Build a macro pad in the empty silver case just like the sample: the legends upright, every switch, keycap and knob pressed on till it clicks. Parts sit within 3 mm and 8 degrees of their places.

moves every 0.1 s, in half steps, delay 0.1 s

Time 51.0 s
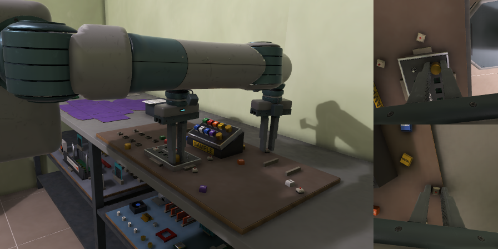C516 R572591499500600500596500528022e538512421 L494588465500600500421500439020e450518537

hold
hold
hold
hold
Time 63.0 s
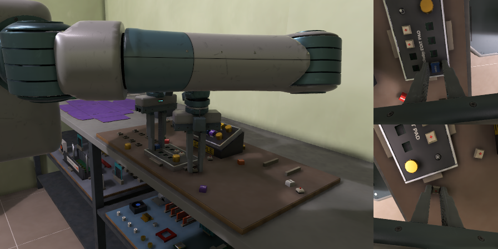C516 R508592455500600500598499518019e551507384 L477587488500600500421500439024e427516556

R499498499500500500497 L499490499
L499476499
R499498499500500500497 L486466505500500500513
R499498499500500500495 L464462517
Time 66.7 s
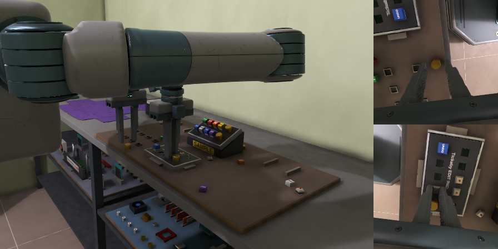C516 R490588471500600500579500561015e545506408 L451587502500600500421500439037e399517568

R499518499 L499516499
R499522499 L499516499
R500524497 L500516500
R500518497 L500514500
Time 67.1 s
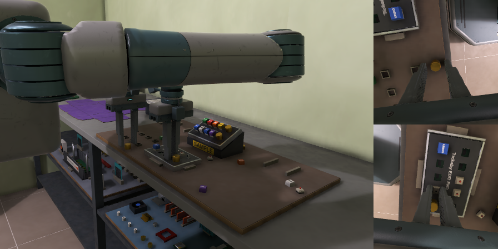C516 R490589471500600500579500561015e544506408 L451590502500600500421500439037e399519568

R500510497 L501510499500500500492
R500504497 L501506499
R500500497e500494500
hold
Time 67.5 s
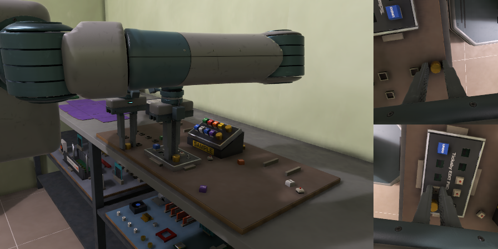C516 R490589471500600500579500561015e545506408 L451592502500600500421500439029e399521568

hold
hold
hold
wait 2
R500500497499500499510 L499500499500500500495
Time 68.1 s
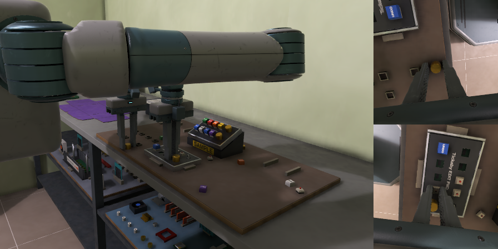C516 R490589471500600500579500561015e544505408 L451592502500600500421500439029e399520568

R500500497499500499508
R499500499
hold
R499490499 L500498497501500499497
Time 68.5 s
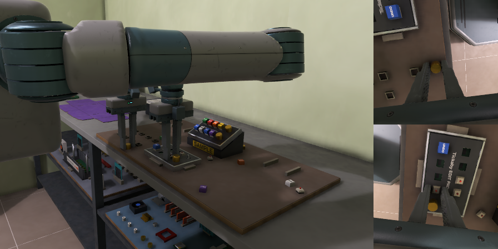C516 R490589471500600500579500561023e544505408 L451592502500600500421500439024e398520568

R499476499
R510460493503500500509 L500498497500500500497
R528450483
R561450466500504500500 L499490499500500500490
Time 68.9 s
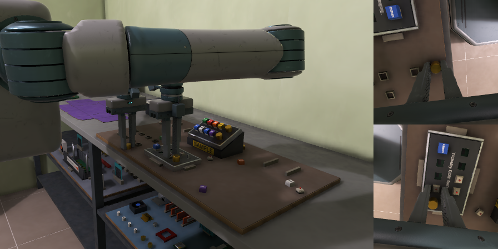C516 R491584471500600500579500561032e545502406 L451592502500600500421500439021e399520568

R593460448500510500500 L499476499500500500490
R621472437500516500500 L503456494500500500490
R632484429500520500500e525490370 L513434488
R637492428500522500500 L535420476e552442488
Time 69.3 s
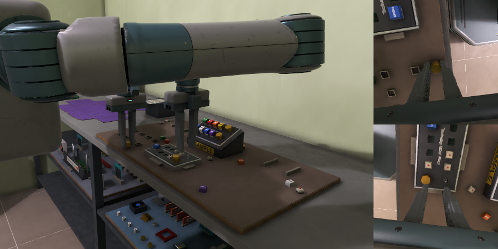C516 R507578463500600501583500556032e550499387 L451588502500600500421500439021e399517568

R637496428500522500500 L564414461e585442475
R637498428500522500500 L589422446e612446460
R637502428499522499500 L608436435
R635506426499522499500 L617456430
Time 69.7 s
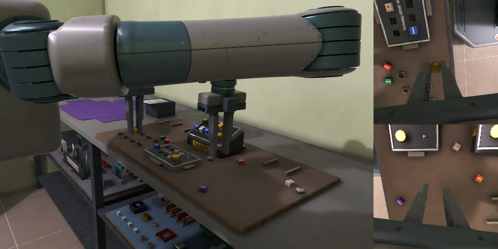C516 R530578451499600501589500545032e551499367 L463574495499600500421500439021e416507562

R635506429499522499500 L623470427
R631506430499522499500 L621482428
R627508434500522497500 L617492430
R613510441500520497500 L607498436
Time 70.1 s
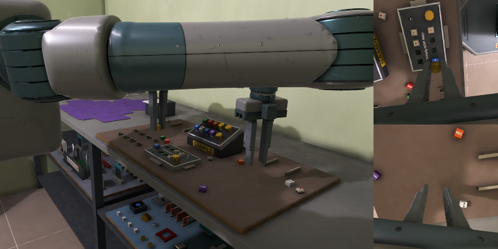C516 R554579439499600500595501533032e550501353 L484569483498600500421499439021e437505550

R599510448500516497500 L592504447
R577508460499514499500 L573506458
R557506470499510499500 L554508470
R538504479 L536506481
